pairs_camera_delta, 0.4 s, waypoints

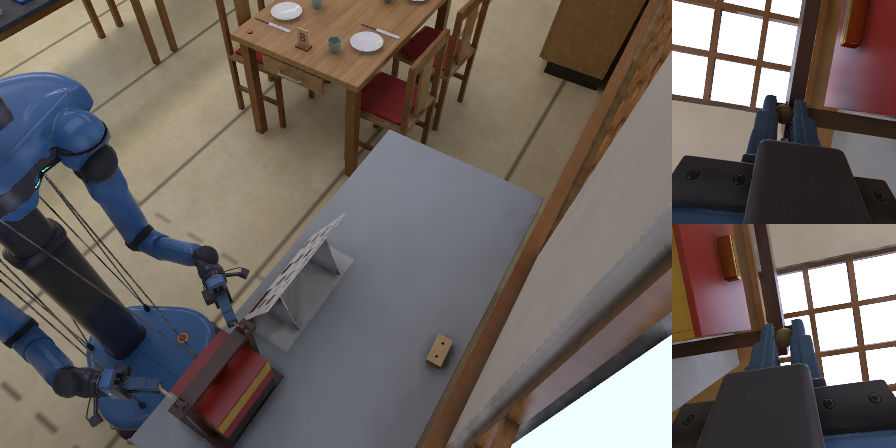R -456 410 1218, 100 4 -4, -1 -58 -82, 16. L -287 263 1321, 45 73 -52, 0 58 82, 16. Base. Camera 1531, 0 -58 -82

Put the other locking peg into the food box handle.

R: position x=+8 y=+4 z=-3 grip=-16 | L: position x=+0 y=+0 z=+0 grip=-16 | base forward=+0 left=+0 turn_left=+0.0
